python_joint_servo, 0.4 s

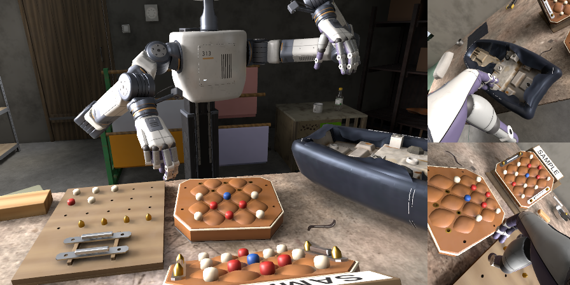R joints 36 50 -19 104 52 -82 15, 585 -338 103, 0 0 -100, 99 17 0, 28, tips 15 26 124, 23 68 125, 6 68 126, -9 40 66, -21 39 59. L joints 92 45 -59 111 69 -102 56, 541 188 311, 0 0 -100, -100 0 0, 96, tips 15 12 123, 21 -106 124, 4 -106 125, -13 -107 122, -28 -104 102. Torso joints 694. Base. Camera 1253 -477 436, -86 35 -36, 38 92 -2
right.servo_j([0.636, 0.872, -0.338, 1.809, 0.905, -1.430, 0.254])
right.gripper.move(0.028)
right.move_thumb(0.015, 0.026, 0.124)
right.move_index(0.023, 0.068, 0.125)
right.move_middle(0.006, 0.068, 0.126)
right.move_ring(-0.009, 0.040, 0.066)
right.move_little(-0.021, 0.039, 0.059)
left.servo_j([1.600, 0.790, -1.022, 1.929, 1.200, -1.785, 0.981])
left.gripper.move(0.096)
left.move_thumb(0.015, 0.012, 0.123)
left.move_index(0.021, -0.106, 0.124)
left.move_middle(0.004, -0.106, 0.125)
left.move_ring(-0.013, -0.107, 0.122)
left.move_little(-0.028, -0.104, 0.102)
torso.move(0.694)
base.move(0.000, 0.000, 0.000)

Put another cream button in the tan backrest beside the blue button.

right.servo_j([0.252, 1.126, -0.031, 1.915, 1.118, -1.291, 0.170])
right.gripper.move(0.027)
right.move_thumb(0.015, 0.025, 0.124)
right.move_index(0.023, 0.069, 0.126)
right.move_middle(0.006, 0.069, 0.126)
left.servo_j([1.599, 0.790, -1.023, 1.930, 1.198, -1.784, 0.982])
torso.move(0.695)
